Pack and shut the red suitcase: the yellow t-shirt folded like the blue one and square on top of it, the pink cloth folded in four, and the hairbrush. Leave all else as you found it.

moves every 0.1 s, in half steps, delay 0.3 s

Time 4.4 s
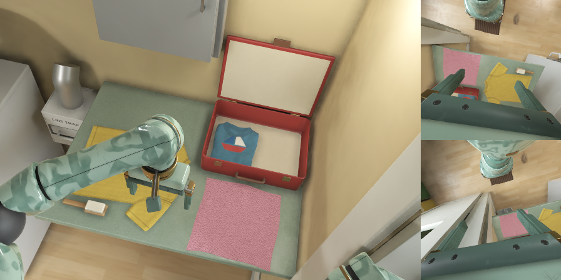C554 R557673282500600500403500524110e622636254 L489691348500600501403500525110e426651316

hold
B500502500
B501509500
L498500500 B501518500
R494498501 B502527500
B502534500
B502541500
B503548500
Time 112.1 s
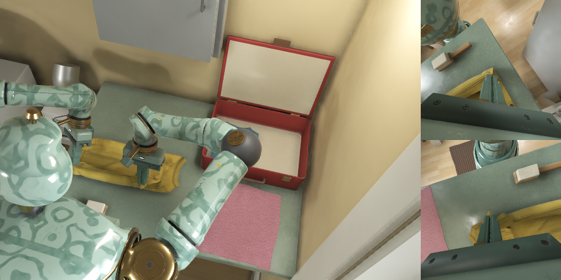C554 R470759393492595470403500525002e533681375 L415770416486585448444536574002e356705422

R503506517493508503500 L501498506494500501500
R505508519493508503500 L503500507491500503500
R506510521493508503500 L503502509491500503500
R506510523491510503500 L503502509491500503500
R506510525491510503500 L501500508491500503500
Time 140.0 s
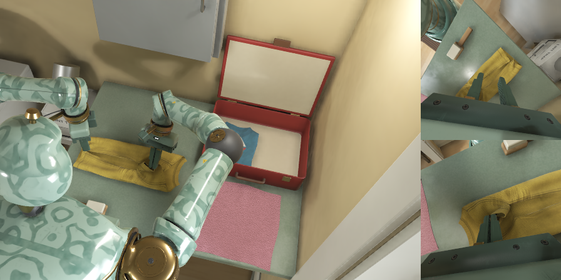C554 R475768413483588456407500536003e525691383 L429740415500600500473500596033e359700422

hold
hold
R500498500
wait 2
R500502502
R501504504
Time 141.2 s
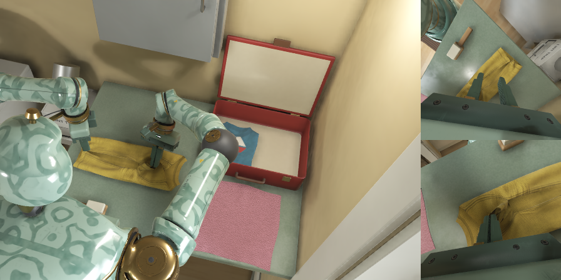C554 R476770416481587454408500538005e523694384 L429740415500600500473500596033e359700422

hold
R500500498
R500500498500500500508
hold
hold
R500498500
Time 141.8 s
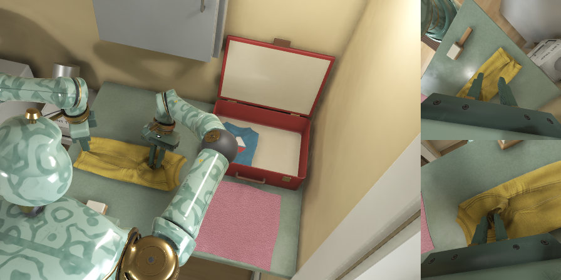C554 R476771416481587454408500538016e522694384 L429740415500600500473500596033e359700422

R500498502
R501498504
R501498506
R501498506
R503496509500500500503
R503496509
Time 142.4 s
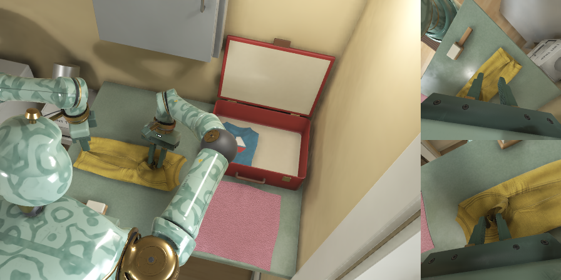C554 R476771417481587454408500539024e522694385 L429740415500600500473500596033e359700422

R503494509
R502490511504500499500
R503484515509500497500
R503478515511500496500
R504472513511500496503
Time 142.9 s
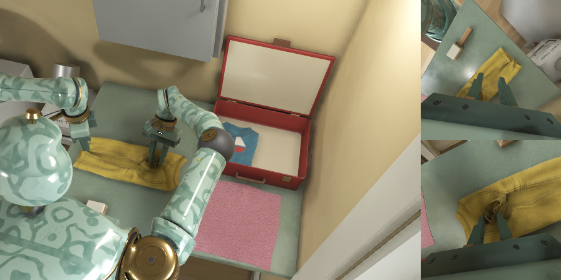C554 R477770419481587454408500539027e520694385 L429740415500600500473500596033e359700422

R503468509511502494500e506462491
R501466504513504494500e510462490
R502464498513504494500
R507462497511506494500
R509464495511506494500
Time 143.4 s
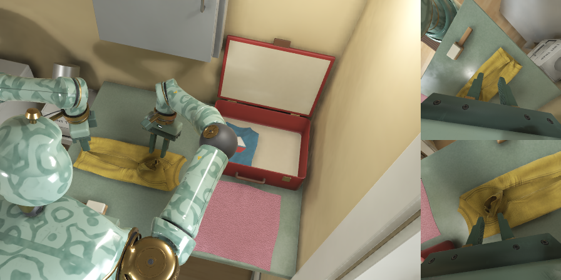C554 R478763422485592463408501539030e521688384 L429740415500600500473500596033e359700422

R511464494511506496503
R512464492511506496500
R514462490511506496500
R514464490509506495500
R512468490507504495500
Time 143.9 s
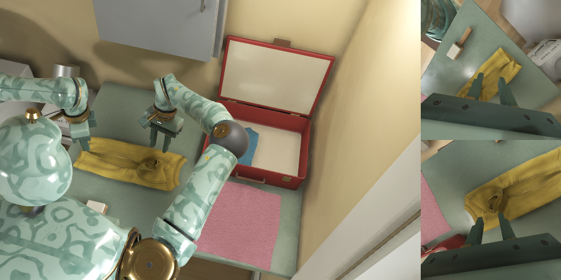C554 R480754422488596474410500544033e526680380 L429740415500600500473500596033e359700422

R510472492507504495500
R510474492507504497503
R510478492504504499500
R508482491504502499500
hold
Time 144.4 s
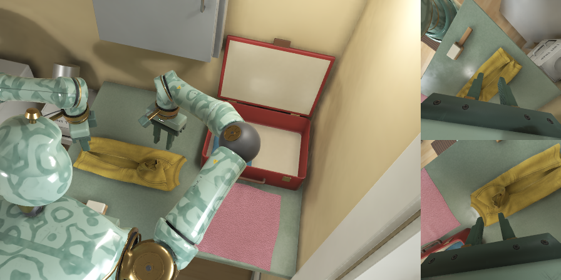C554 R483746420491598482412500548033e531673374 L429740415500600500473500596033e359700422

hold
hold
hold
R500498498
hold
hold
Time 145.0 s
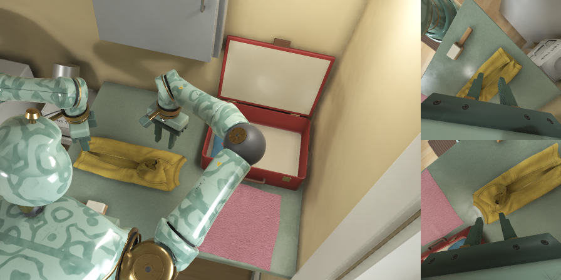C554 R484743418491598485413500549036e533670371 L429740415500600500473500596033e359700422

hold
R505498497 L498500502500496500500
R510496492502498498500 L495502505500492500500
R514494488 L493504507500488500500
R517494485504496499500 L492506509500484500500
R519494483504496499500 L492508511500482500500e490510498
R524492482504494499500 L490508512500478500500
R526492480505494497500 L489510514500476500500
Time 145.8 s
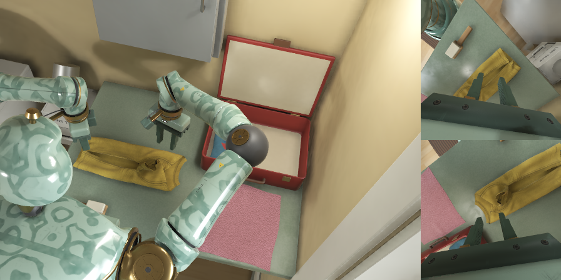C554 R486742417492599486413500549036e535670369 L428740416500600500468500595033e358700422

R529490477505494497503 L489512514502474500500
R531490475505494497500 L487516516500472500500
R533490473507494497500 L487518516500470500500
R534490471507492497500 L487522516500468500500
R535490472507492497500 L487522516500468500500
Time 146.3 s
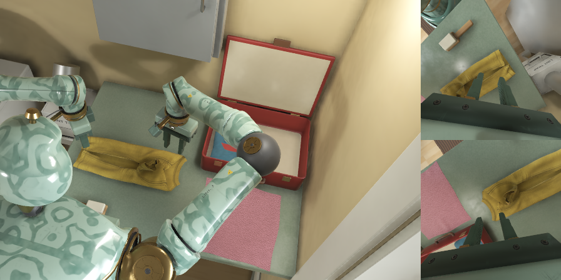C554 R493740412495599490410500544039e541668363 L426743419500600500450500586033e355701422

R535488472507492497500 L489524516500468500500
R535488472507494497503 L489526516502468500497e489518496
R536490470505494497500 L489528514502468500500
R535490472505492497500 L489526514500468500500
R535490474507492497500 L489526514500468500500
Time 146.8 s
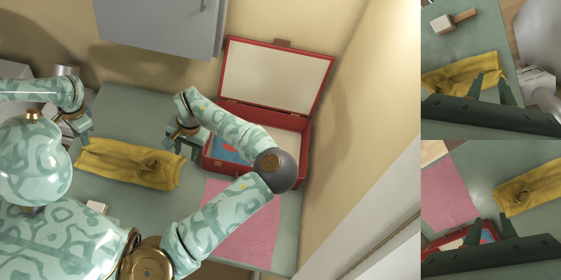C554 R502738405498600496407499538039e548667352 L423749424500600500427500568033e351703421

R533490473507494497500e526516456 L492526513500470500500
R531490473505494497500e526520458 L494528511500476500500
R530490477505494497503 L494526511500480500500
R528492479504494499500 L494526509500484498500
R524494480504494499500e518522467 L495526507500486498500
